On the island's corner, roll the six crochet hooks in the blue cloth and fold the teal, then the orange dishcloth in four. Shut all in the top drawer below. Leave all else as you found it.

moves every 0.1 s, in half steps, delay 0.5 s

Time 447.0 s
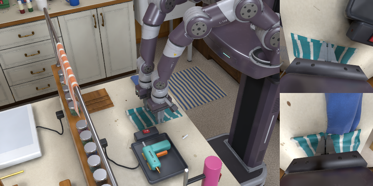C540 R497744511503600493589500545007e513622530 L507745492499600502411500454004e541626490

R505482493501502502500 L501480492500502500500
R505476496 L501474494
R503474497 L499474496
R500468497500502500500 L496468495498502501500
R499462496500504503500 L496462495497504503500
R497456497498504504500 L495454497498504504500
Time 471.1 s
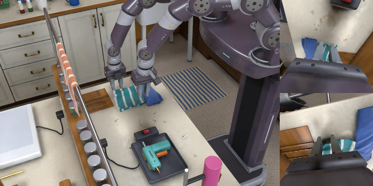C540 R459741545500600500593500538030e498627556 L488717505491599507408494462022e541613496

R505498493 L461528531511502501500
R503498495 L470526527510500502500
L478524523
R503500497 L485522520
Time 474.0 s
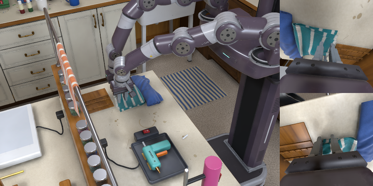C540 R460745542500600500593500538030e498630554 L465738523491597522407500463022e532651500

hold
hold
Re499506498 L503504503e496504501
R503504500e499506498 L502508506499500498500e495512504
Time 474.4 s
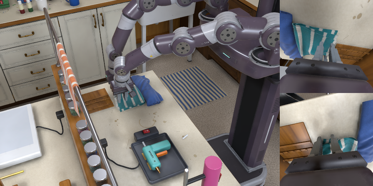C540 R460745542500600500593500538030e498631554 L465738523491597522407500463022e532651500

Re500506497 L504512505
L501512504
R503502500 L499512506498500501500
L501510504
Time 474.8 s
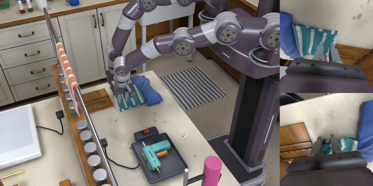C540 R460745542500600500593500538030e498631554 L465738523491597523407500463022e531651500

L503506503
hold
hold
hold
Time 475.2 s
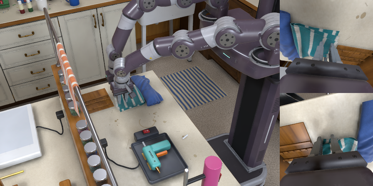C540 R460745542500600500593500538030e498631554 L465741524492597521407500463022e531656501

hold
L504498499
hold
L503500500
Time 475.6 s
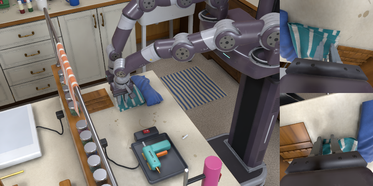C540 R460745542500600500593500538030e498631554 L465742525492597521407500463022e532658502

hold
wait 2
L504500499
hold
hold
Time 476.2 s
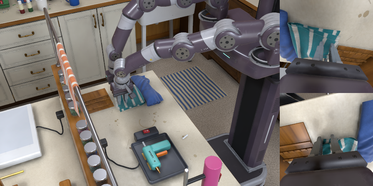C540 R460745542500600500593500538030e498631554 L465743525492597521407500463022e532658502

hold
L503498497
L505498496
L505500493
L507500492
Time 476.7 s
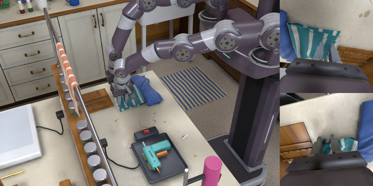C540 R460745542500600500593500538030e498631554 L465743525492597521407500463022e532659502

L507500492
L507500492
L507500492
L507500492
L507500492
L508500491
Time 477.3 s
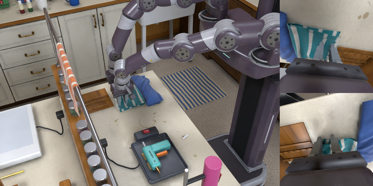C540 R460745542500600500593500538030e498631554 L465743524491597521407500463022e532657501

L508500491
L507500492
L507502492
L507500492
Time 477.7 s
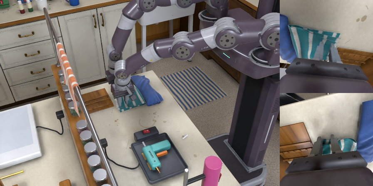C540 R460745542500600500593500538030e498631554 L465743523491597521407500463022e531656501

hold
hold
hold
L505500496
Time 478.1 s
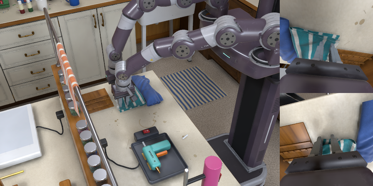C540 R460745542500600500593500538030e498631554 L466743521491597521407500463022e531654500

L506500495
L506500495
L505500493
L505500493
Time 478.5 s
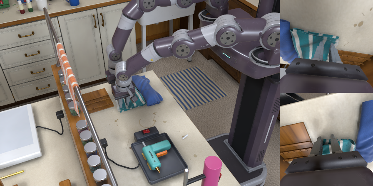C540 R460745542500600500593500538030e498631554 L466743520491597521407500463022e531653499

L505500493
L505500493
L505500493
L506500495
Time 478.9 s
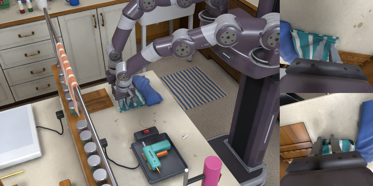C540 R460745542500600500593500538030e498631554 L467743519491597521407500463022e531652499

hold
hold
hold
R503492500 L503494497
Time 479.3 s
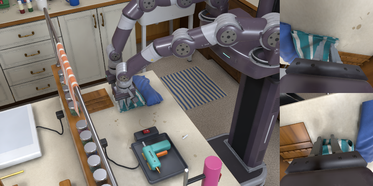C540 R460745542500600500593500538030e498631554 L467743518491597521407500463022e531651498

R503480500 L503488497
R500472500 L503480497
R501470502 L503476497
R501468502 L504476499
R503470503 L503476497500500500503
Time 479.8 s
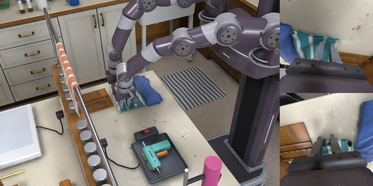C540 R460745542500600500593500538030e498630554 L468743518492597521407500463022e531650498

R503468503 L507474492496500501500
R507468505 L510472487491498505503
R512466508 L516468482489498506500
R517466512500500500503 L524468476489500506500
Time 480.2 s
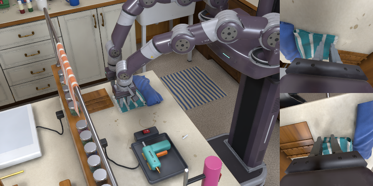C540 R460739542500600500593500538030e499625555 L468739518491597521407500463022e531645498

R523464512 L532466467491500505500
R527464514 L537464460491498505504
R531464516 L543462455489498506500
R533464519 L548460451489500506500
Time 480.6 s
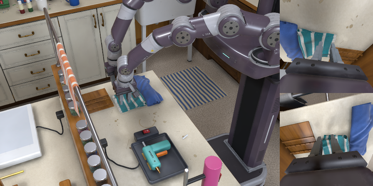C540 R460733543500600500593500538030e499620555 L469734516489598517408496462026e531639499

R538460521 L553456447489500506500
R542460523 L556456442490498503504
R543460525 L561454438490498503500
R542462523 L559456440491498505500
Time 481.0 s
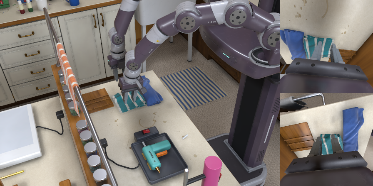C540 R466725547500600500593501538033e502609558 L476726507484598509408489461030e535621497

R530476515 L538472462494500502500
L514490486497500500500
R500500500502500499500
hold
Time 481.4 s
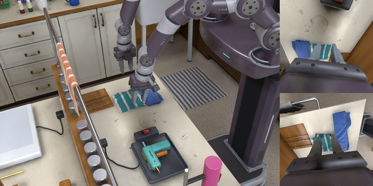C540 R474717552499600500593501538033e507598561 L488717495480598501409482462034e543606492

hold
hold
hold
R503496500
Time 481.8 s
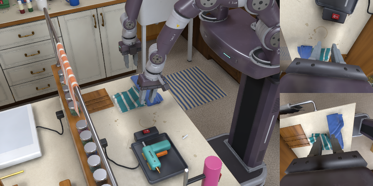C540 R477714554500600500593500538033e509595562 L493714490478598499410479462034e546601490

R503496500
hold
hold
R502470473496500511500 L504470479498500507500
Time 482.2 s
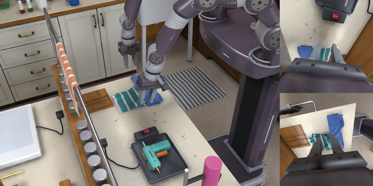C540 R477714554500600500593500538033e509595562 L493714490478598499410480462034e546601490

R499444447490500523500 L504440461497502512500
R500432436488500527500 L505426452497502515500
R498434437489500524500 L505430452496502514497
R494436438489500524500 L501434453496502514500
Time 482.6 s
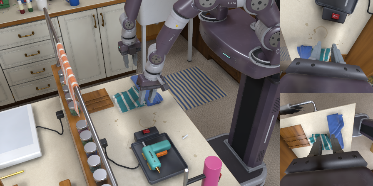C540 R477714554500600500593500538033e509595562 L493714490479598499410480462034e546601490

R491438441487500526500 L498436456494502515500
R492440442488498523500 L496438457493500516500
R495440443485496520500 L498440456491500518500
R496442444485496520500 L496442457491500520500
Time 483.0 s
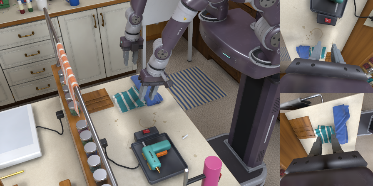C540 R477703544484599494591517537033e516586559 L493702482470595497412471463034e552593487

R495444445485496520500 L496442457491498520500
R493444444485496517500 L495446455491498518500
R493444444485496517500 L493446457489500519500
R492446445484496518500 L491446456491500520500
